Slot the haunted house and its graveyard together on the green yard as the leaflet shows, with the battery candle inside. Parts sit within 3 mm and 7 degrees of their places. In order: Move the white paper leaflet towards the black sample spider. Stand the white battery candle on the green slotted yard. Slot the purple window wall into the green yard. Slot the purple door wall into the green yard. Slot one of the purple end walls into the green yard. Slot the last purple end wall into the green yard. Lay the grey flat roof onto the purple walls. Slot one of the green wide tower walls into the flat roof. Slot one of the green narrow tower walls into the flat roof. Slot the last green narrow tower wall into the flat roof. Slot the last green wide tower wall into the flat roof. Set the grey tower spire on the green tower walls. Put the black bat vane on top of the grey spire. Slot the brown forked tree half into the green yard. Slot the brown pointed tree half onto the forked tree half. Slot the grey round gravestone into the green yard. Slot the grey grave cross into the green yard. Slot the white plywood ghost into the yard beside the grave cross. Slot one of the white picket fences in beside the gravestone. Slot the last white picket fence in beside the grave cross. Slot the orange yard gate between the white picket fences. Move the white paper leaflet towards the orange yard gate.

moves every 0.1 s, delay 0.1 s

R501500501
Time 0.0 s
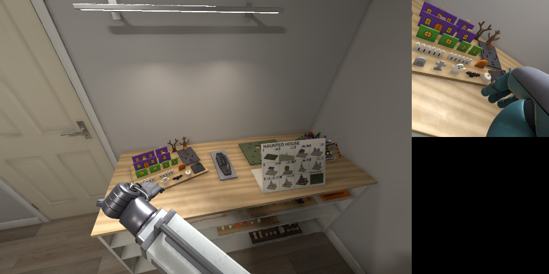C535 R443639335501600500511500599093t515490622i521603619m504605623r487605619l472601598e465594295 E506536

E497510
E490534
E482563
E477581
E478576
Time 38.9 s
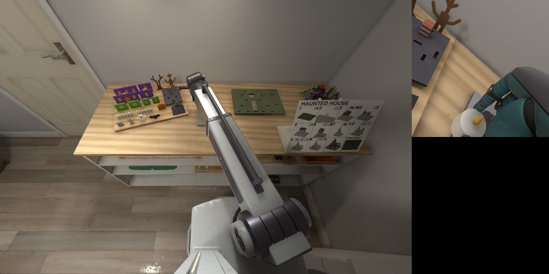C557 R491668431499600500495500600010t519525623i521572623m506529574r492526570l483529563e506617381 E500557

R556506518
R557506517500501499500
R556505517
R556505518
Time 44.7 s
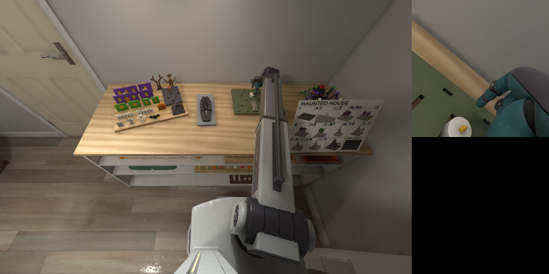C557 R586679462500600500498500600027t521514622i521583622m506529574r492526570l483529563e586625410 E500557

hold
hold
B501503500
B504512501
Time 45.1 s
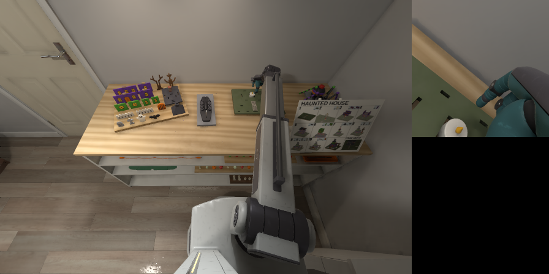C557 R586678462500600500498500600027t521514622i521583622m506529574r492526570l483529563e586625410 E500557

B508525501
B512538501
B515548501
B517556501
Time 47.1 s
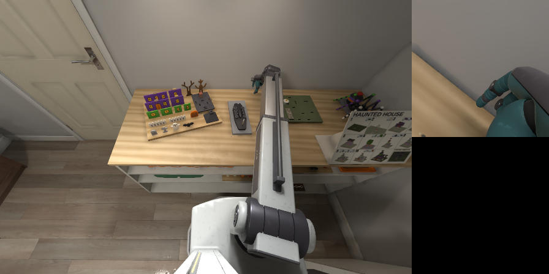C558 R585679462500600500499500600027t521514622i521583622m506529574r492526570l483529563e584626410 E500557

R476480495500499500500
R458489490500498500500
R447496488500497500500
R445497489500497500500
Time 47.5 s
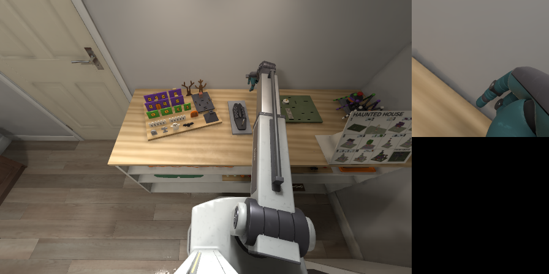C557 R568672463500600500498500600027t521514622i521583622m506529574r492526570l483529563e569620411 E500557

R444497490500497501500
R444497490500497501500
R444497490499497500500
R444497491499497500500
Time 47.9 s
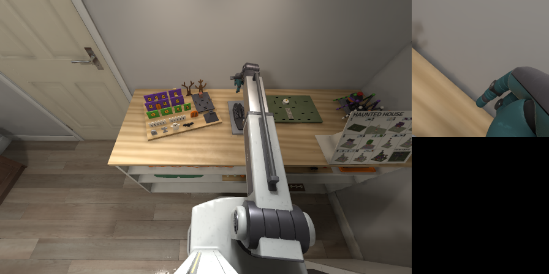C558 R547672454500600500493500600027t521514622i521583622m506529574r492526570l483529563e553620402 E500557

R443497491500497501500
R445497492500497501500
R444497493500496501500
R445497493
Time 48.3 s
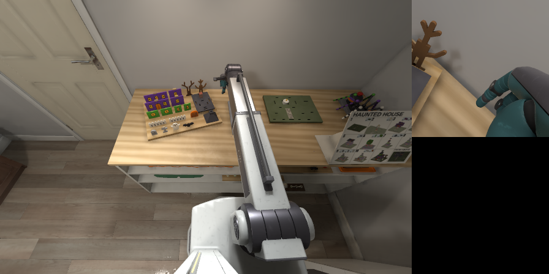C558 R524671451500600500488500599027t521514622i521583622m506529574r492526570l483529563e534619399 E500557

R444497494500497501500
R444496494500497500500
R445497495500497500500
R444497495500497501500
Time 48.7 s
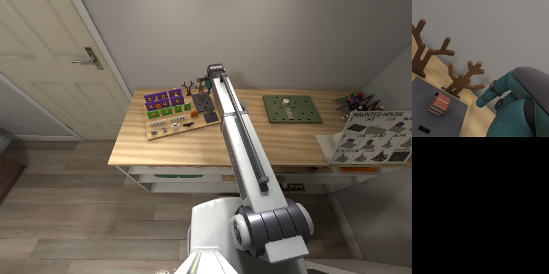C558 R500669448500600500484500599027t521514622i521583622m506529574r492526570l483529563e515618397 E500557

R444497496500497501500
R444496497500497501500
R444497497500497500500
R444497497500496501500
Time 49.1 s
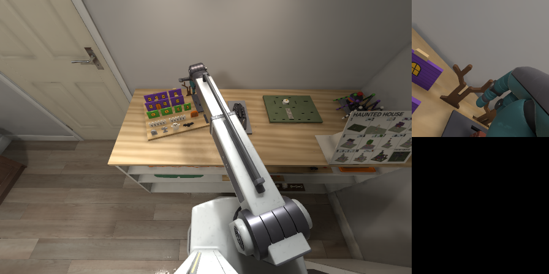C558 R477668446500600500480500598027t521514622i521583622m506529574r492526570l483529563e495617397 E500557

R444497498500496501500
R444496499500497501500
R444496500500497500500
R444496500500497500500
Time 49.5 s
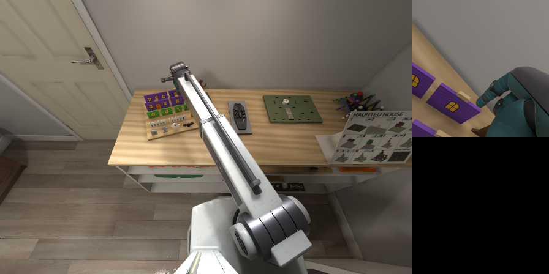C558 R453667445500600500475500597027t521514622i521583622m506529574r492526570l483529563e476615398 E500557

R445496500500497501500
R446496501500497501500
R448496501500497501500
R454498502
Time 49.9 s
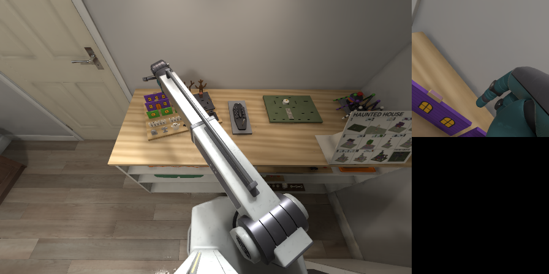C558 R430665445500600500471500596027t521514622i521583622m506529574r492526570l483529563e456614400 E500557

R467503501500499501500
R481509501
R492510501500499501500
R498508501
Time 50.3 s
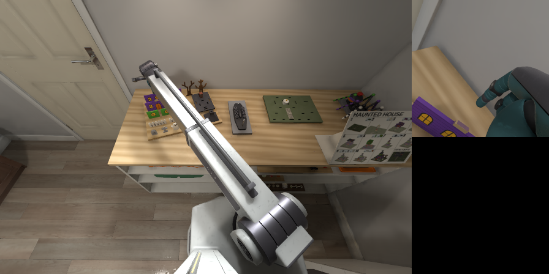C558 R420668446500600500470500595027t521514622i521583622m506529574r492526570l483529563e447616401 E500557

R501505500
hold
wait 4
R502499501
hold
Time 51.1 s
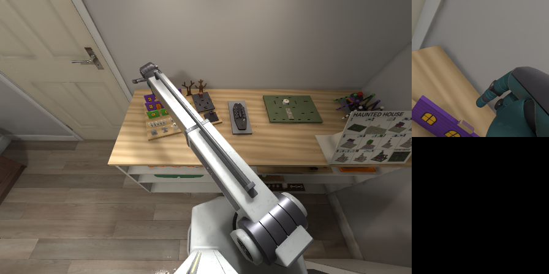C558 R420669446499600500470500595027t521514622i521583622m506529574r492526570l483529563e448618401 E500557

hold
hold
Rt501510501i501489501
Rt501513501
Ri500488500
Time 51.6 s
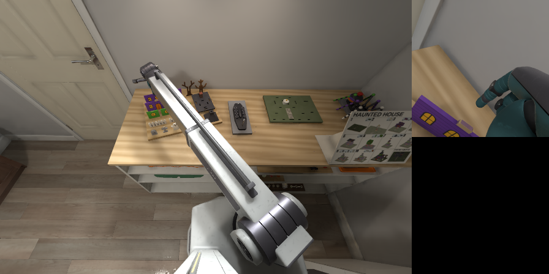C558 R420669446499600500470500595020t521519622i521577623m506529574r492526570l483529563e448618401 E500557

hold
hold
hold
hold
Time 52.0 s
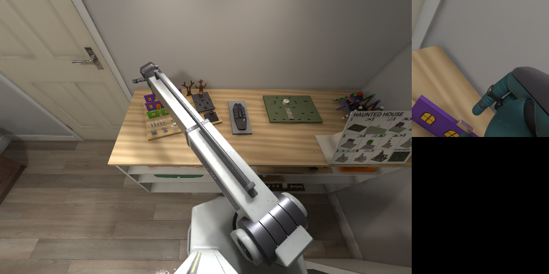C558 R420669446499600500470500595007t522527623i521569623m506529574r492526570l483529563e448618401 E500557

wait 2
R501510502501500499500
R502520504
R501523504
R501519502
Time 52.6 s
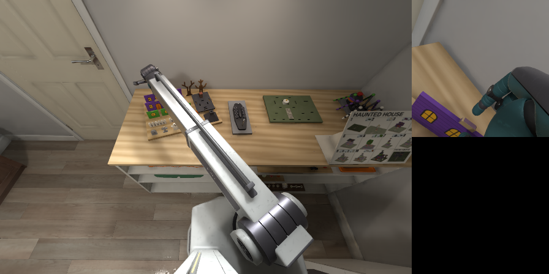C558 R420675447500600501470500595007t522527623i521569623m506529574r492526570l483529563e447623402 E500557

R501512500
hold
hold
hold
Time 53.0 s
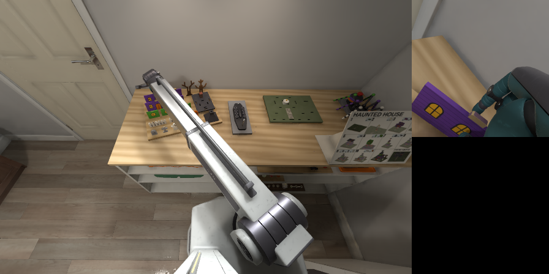C558 R420679447500600501470499595007t522527623i521569623m506529574r492526570l483529563e448626401 E500557

Rt499512500i501495500
hold
Ri501495500
Ri500494499
Ri499492498
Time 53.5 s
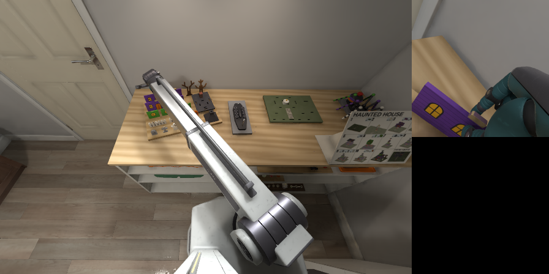C558 R420679447500600501470499595000t521538623i522563623m506529574r492526570l483529563e448626402 E500557

Ri499490498
hold
Rt500501499i500494498
Rt500503498i499489496
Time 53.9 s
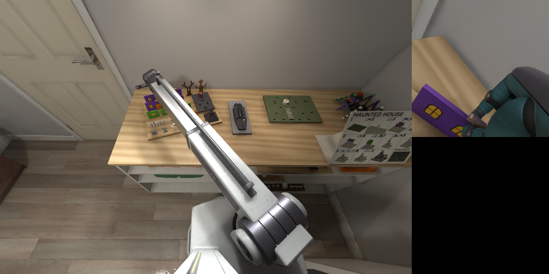C558 R420679447500600501470499595000t521537623i521556621m506529574r492526570l483529563e448626401 E500557

Rt501505497
Rt501508497i499490496
Rt501512496i499491496
Rt502515496
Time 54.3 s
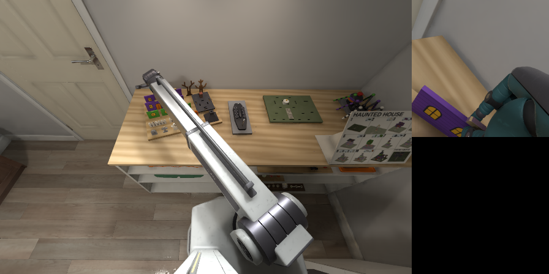C558 R420679447500600501470500595000t521536623i521552620m506529574r492526570l483529563e448626402 E500557

R501495500
R501489500
R501480501
R501472501
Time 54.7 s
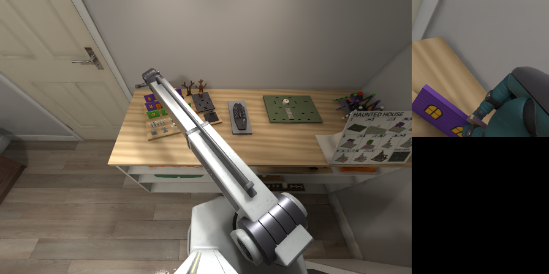C558 R420676447500600501470500595000t521538623i520554621m506529574r492526570l483529563e448622401 E500557

R501463500
R501456500
R502452500
R504452500
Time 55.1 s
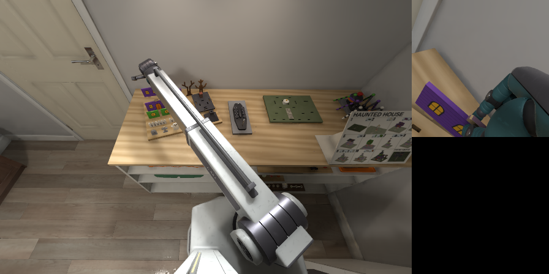C558 R420660447500600501470499595000t521538623i520554621m506529574r492526570l483529563e448608401 E500557

R511453500
R521456501
R535466502500501500500
R547479503499502500500
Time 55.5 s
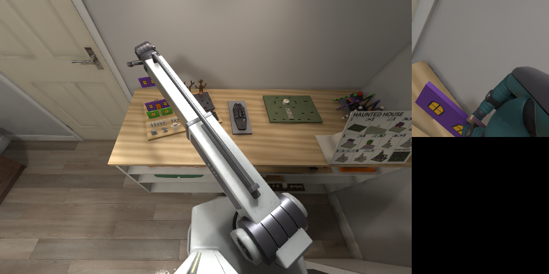C558 R426641447500600501470499595000t521538623i520554621m506529574r492526570l483529563e455592401 E500557

R554493503499502500500
R558502503500502500500
R558507503500503500500
R559509503
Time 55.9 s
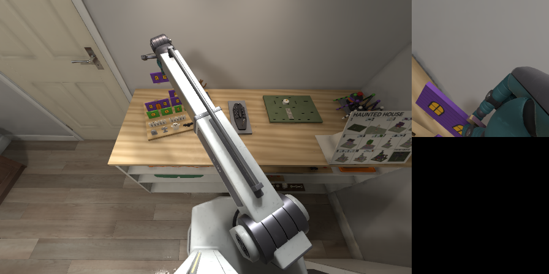C558 R448639448500600501473499596000t521538623i520554621m506529574r492526570l483529563e475592401 E500557

R559509503500502499500
R559508503500503499500
R558508503
R558508503499502500500
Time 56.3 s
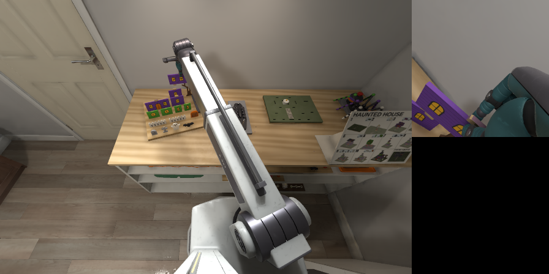C558 R472643449500600501477499597000t521538623i520554621m506529574r492526570l483529563e495596400 E500557

R558508503500502500500
R559508503500503500500
R559508503500503500500
R559508503
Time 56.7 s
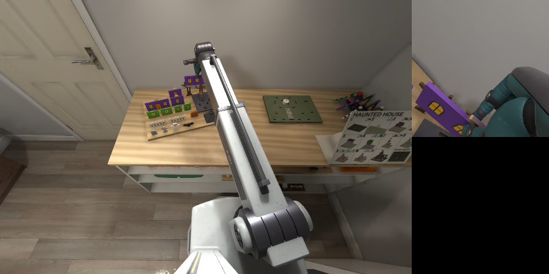C558 R496646450499600500480500598000t521538623i520554621m506529574r492526570l483529563e515599400 E500557

R558508503500502499500
R558508503500503499500
R559508503500503500500
R558508503500503500500
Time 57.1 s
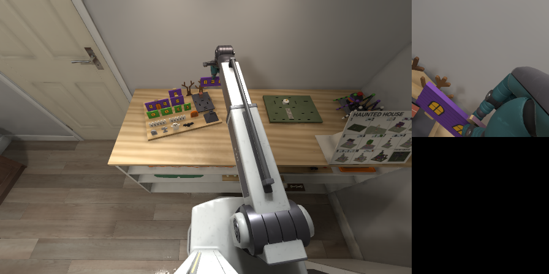C558 R520650452500600500483500599000t521538623i520554621m506529574r492526570l483529563e535602400 E500557

R558508503
R559508503499502499500
R559508503499503499500
R558508503500503500500
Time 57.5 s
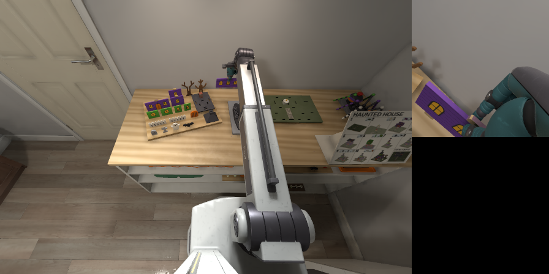C558 R544653453500600500486500599000t521538623i520554621m506529574r492526570l483529563e554604401 E500557

R558508502500502500500
R558508502500502500500
R558508503500503499500
R558508503
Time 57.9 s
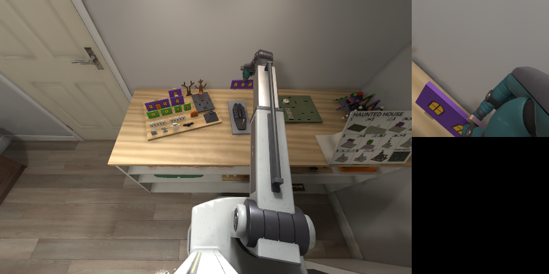C558 R568657454499600500489500599000t521538623i520554621m506529574r492526570l483529563e574607402 E500557

R558508503500502499500
R558508503500503500500
R558508503500503500500
R558508503
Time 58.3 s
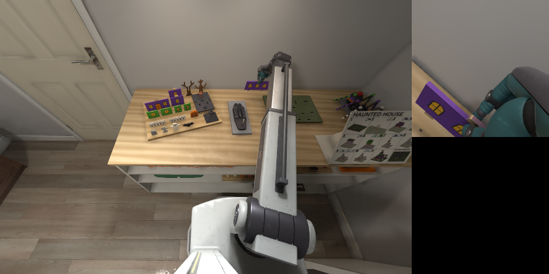C558 R592660455499600500493500600000t521538623i520554621m506529574r492526570l483529563e594610404 E500557

R558508502500502499500
R558508502500503499500
R558508502500503500500
R557508503500503500500
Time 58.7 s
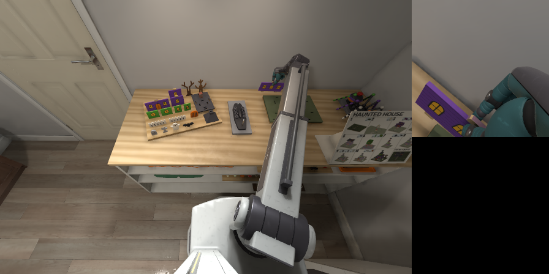C557 R614663460500600500498500600000t521538623i520554621m506529574r492526570l483529563e612612410 E500557

R554508503
R548508502500502499500
R534510502
R520512501
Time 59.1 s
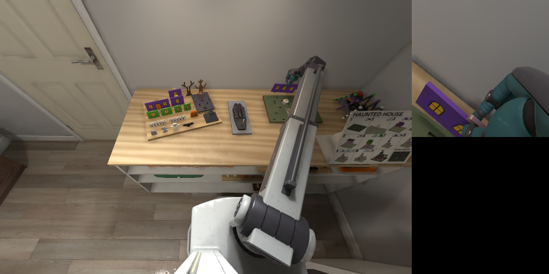C557 R635666461499600499501501600000t521538623i520554621m506529574r492526570l483529563e628616411 E500557

R508512501
R503509500
R500505500
hold
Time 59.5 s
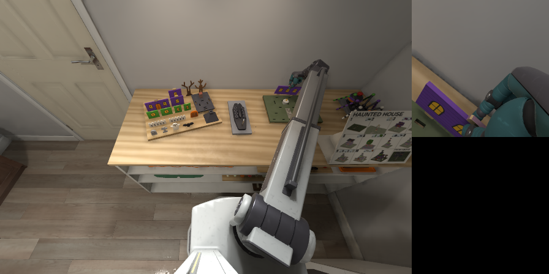C557 R638671461500600499501501600000t521538623i520554621m506529574r492526570l483529563e630619412 E500557

hold
hold
hold
hold
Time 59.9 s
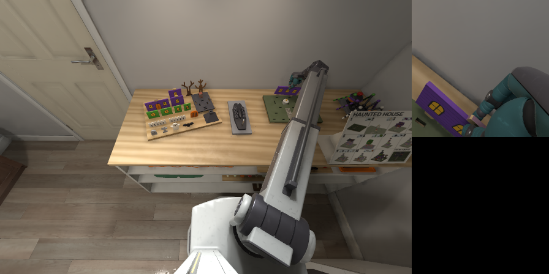C557 R638671461500600499501501600000t521538623i520554621m506529574r492526570l483529563e630619412 E500557

R499499500
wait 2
R499500501
hold
R500499500
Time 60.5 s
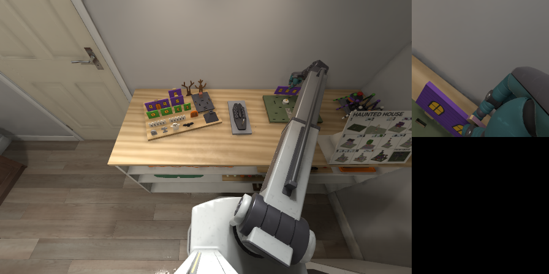C557 R638671461500600499501501600000t521538623i520554621m506529574r492526570l483529563e630619412 E500557

R500492500
R500487500
R499489500
hold
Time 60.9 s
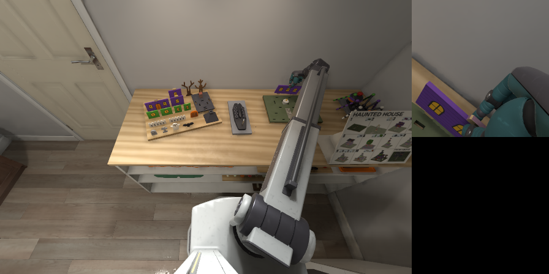C557 R638668461500600500501500600000t521538623i520554621m506529574r492526570l483529563e630616412 E500557

hold
hold
hold
hold
B500491500
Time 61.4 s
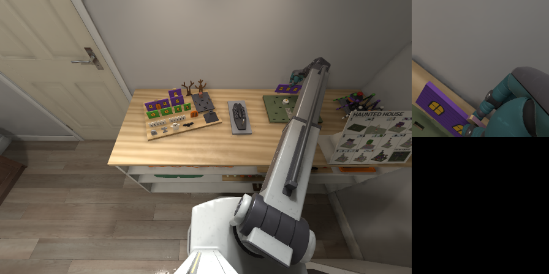C557 R638667461500600499501501600000t521538623i520554621m506529574r492526570l483529563e630616412 E500557

B500477500
B500466500
B500466500
B500476500
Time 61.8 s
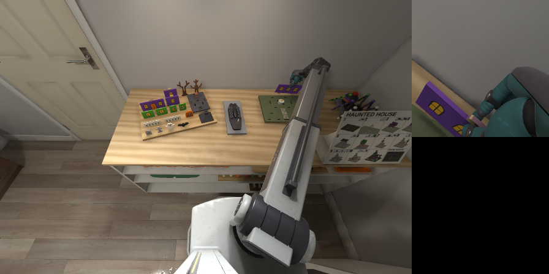C557 R643666457500600499500501600000t521538623i520554621m506529574r492526570l483529563e635614408 E500557

hold
hold
hold
hold
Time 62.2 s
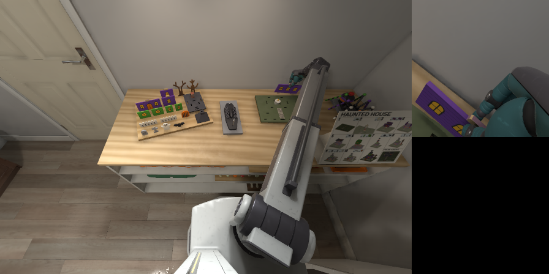C557 R634669459500600500499500600000t521538623i520554621m506529574r492526570l483529563e627617410 E500557

hold
hold
hold
R500490500
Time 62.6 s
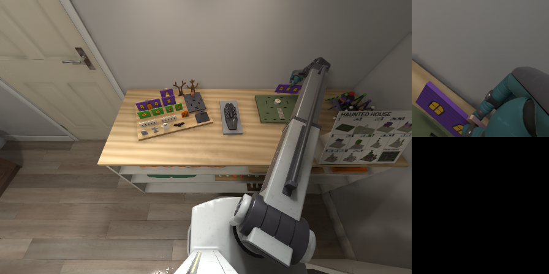C557 R635669459500600499499501600000t521538623i520554621m506529574r492526570l483529563e628617410 E500557

R497483500499500500500
R485488501496498500500
R472500503492495500500
R466510504491494500500
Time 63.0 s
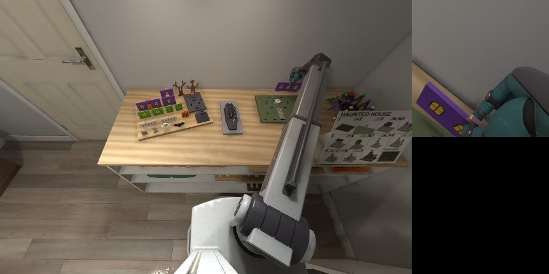C557 R629665459500600494496506600000t521538623i520554621m506529574r492526570l483529563e623613413 E500557

R470513504492495499500
R480514502494497500500
R491513501497499500500
R498510500
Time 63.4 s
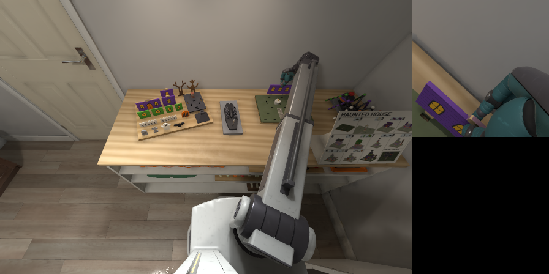C557 R621671460501599486492514599000t521538623i520554621m506529574r492526570l483529563e617616417 E500557

R499507501
R500504501
hold
R500500500
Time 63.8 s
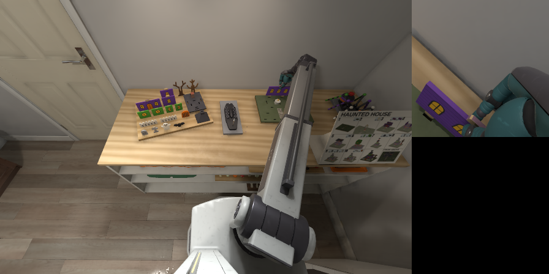C557 R621673460501599486492515599000t521538623i520554621m506529574r492526570l483529563e617618417 E500557

hold
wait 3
R501500500
hold
hold
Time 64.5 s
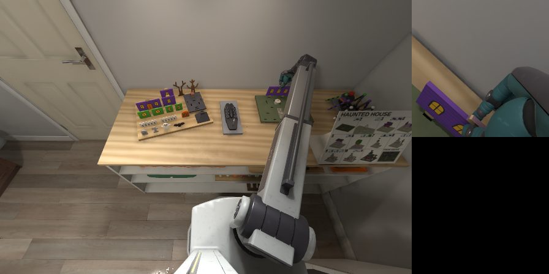C557 R621673460501599486492514599000t521538623i520554621m506529574r492526570l483529563e617618417 E500557

hold
R500502500
R499504500499499501500
R499504500
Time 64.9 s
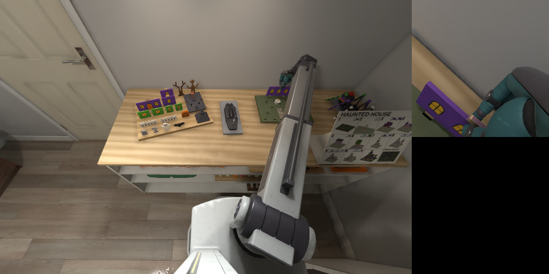C557 R621674460501599485491515599000t521538623i520554621m506529574r492526570l483529563e617619417 E500557

R500503500
R500505500
R500507500
R500508501
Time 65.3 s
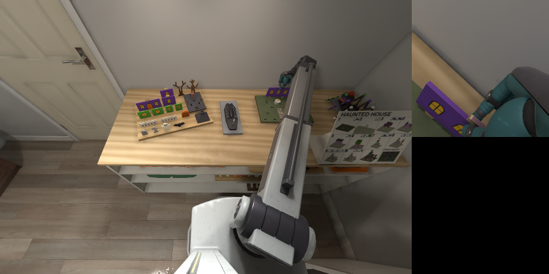C557 R621676460500599485491515598000t521538623i520554621m506529574r492526570l483529563e617621418 E500557

R500507501
R500505500
hold
hold
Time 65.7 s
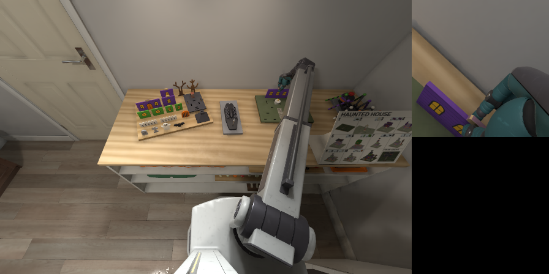C557 R621678460500599485491515598000t521538623i520554620m506529574r492526570l483529563e617622418 E500557

hold
Rt504487500i499505501
Rt508488499
Rt510488498i498505500
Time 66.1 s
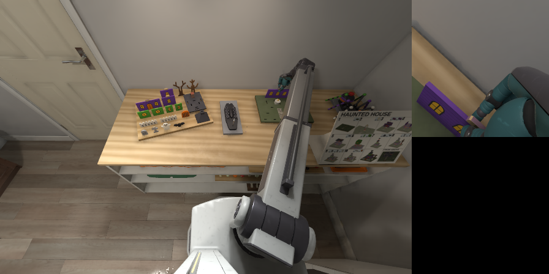C557 R621678460500599485491515598000t525531623i519557621m506529574r492526570l483529563e617623418 E500557

Rt501490499i500505500
Rt494497500i501507501
Rt492501501i502510502
Ri502506501
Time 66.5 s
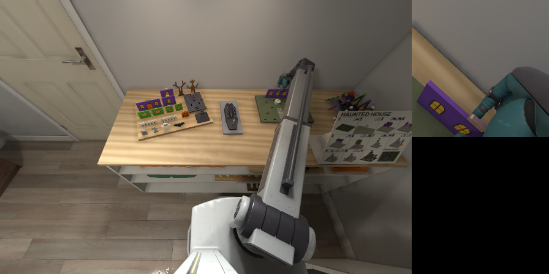C557 R621678460500599485491515598008t523524622i520565622m506529574r492526570l483529563e617623418 E500557

Rt498503500i501503501
hold
hold
R499487500
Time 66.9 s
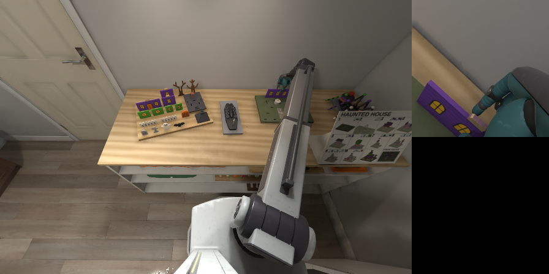C557 R621678460500599485491515598007t522527622i521568623m506529574r492526570l483529563e617623418 E500557

R496476500
R481472498
R465476496500499500500
R451485494501498500500
